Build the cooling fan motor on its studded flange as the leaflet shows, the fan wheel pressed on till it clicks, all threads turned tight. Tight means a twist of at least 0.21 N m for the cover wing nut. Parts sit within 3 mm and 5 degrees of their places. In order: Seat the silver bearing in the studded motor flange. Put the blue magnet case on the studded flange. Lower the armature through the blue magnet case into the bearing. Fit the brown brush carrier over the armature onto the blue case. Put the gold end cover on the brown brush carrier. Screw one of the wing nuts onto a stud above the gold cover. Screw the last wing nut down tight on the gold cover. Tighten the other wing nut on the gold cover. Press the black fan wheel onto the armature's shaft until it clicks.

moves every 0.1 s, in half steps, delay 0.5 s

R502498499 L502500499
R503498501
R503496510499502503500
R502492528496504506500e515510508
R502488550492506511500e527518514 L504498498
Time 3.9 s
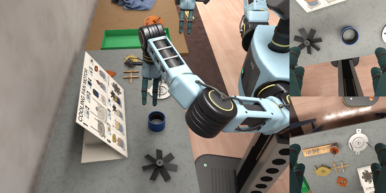C544 R548627503500600500483500401112t519434631i519566631m481566631r481434631e620578529 L506642408500600500517500599112t519566631i519434631m481434631r481566631e540598340

R503486574489508514500e537528522 L504498498
R507488597484508517500e544542527
R511494615481508520500e550556534
R516508625477508522500e551570537
R519526631476504523500e546584540
R517550627476498523500e535598541
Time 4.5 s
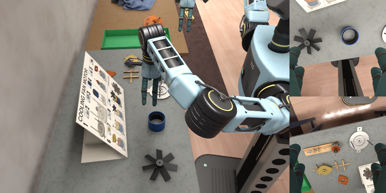C544 R547626509496600497481496402112t519434631i519566631m481566631r481434631e624581531 L506642408500600500517500599112t519566631i519434631m481434631r481566631e540598340

R509574616475492521500e519610540
R496596593476484520500e496612538
R478614566477474518500e470610534
R457624536483464515500e448606530
R438626510490456511500e422596522
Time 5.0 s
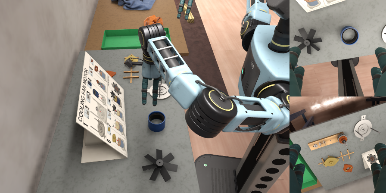C544 R549627533481596481478477405112t519434631i519566631m481566631r481434631e634597539 L507642408500600500517500599112t519566631i519434631m481434631r481566631e540598340

R422618486498448510500e403580516 Le499502503
R413602471508442507500e392556506 Le497500504
R408578462519436507500e383526497 Le497502504
R411552463529436504500e382500490
R417528471535438503500e388478481 Le499498503
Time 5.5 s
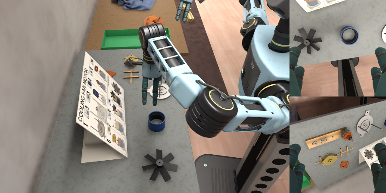C544 R546648550473587460498458409112t519434631i519566631m481566631r481434631e629619546 L507642409500600500517500599112t519566631i519434631m481434631r481566631e540598340

R426506485541442502500e397462474
R438484501545448501500e411448472
R450468515547454500500e423442470
R459456526544462499500e442438468
R470450530542470500500e453440472
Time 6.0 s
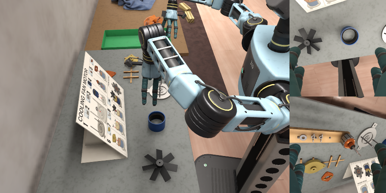C544 R528667544487590458538465414112t519434631i519566631m481566631r481434631e606626545 L506642408500600500517500599112t519566631i519434631m481434631r481566631e540598340

R478450528535478499500e467450474
R487456524529484500500e475462481
R493468517520490499500e484476485
hold
hold
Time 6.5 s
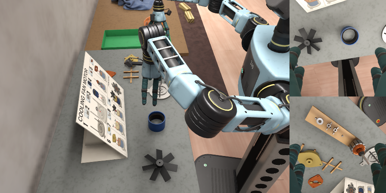C544 R516664547499599484566488426112t519434631i519566631m481566631r481434631e591614540 L506642408500600500517500599112t519566631i519434631m481434631r481566631e540598340

R502496499
hold
hold
hold
hold
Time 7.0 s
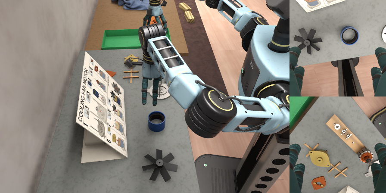C544 R513657552500600500573500432112t519434631i519566631m481566631r481434631e588609537 L506642408500600500517500599112t519566631i519434631m481434631r481566631e540598340

R505496496
hold
R505496496
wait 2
R503526496t500508500i500492500m500492500r500508500
R503556496t500512500i500488500m500488500r500512500
R503584496t500511500
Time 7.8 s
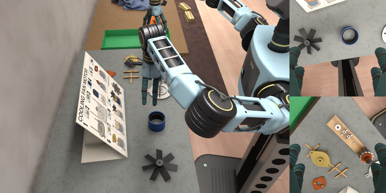C544 R513656552500600500573500432112t519434631i519566631m481566631r481434631e589609537 L506642408500600500517500599112t519566631i519434631m481434631r481566631e540598340

R503594496t500511499i500489499m500489499r500511499
R503600496t500511500i500489500m500489500r500511500
R504600498t500511500i500489500m500489500r500511500
R504600498t500512500i500488500m500488500r500512500
R503598496501498502500t500512500i500489500m500489500r500511500
R503590496t500512500i500489500m500489500r500511500
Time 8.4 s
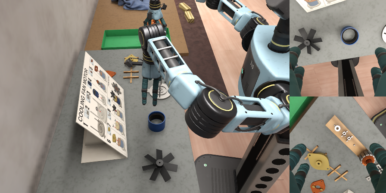C544 R513666551500600500573500432093t519446631i519555631m481555631r481445631e589613539 L506642408500600500517500599112t519566631i519434631m481434631r481566631e540598340

R503576496t500512500i500488500m500488500r500512500
R504550498t500512500i500488500m500488500r500512500
Rt500511500i500488500m500488500r500512500
Rt500505500i500493500m500493500r500507500
Rt500503500i500494500m500494500r500506500
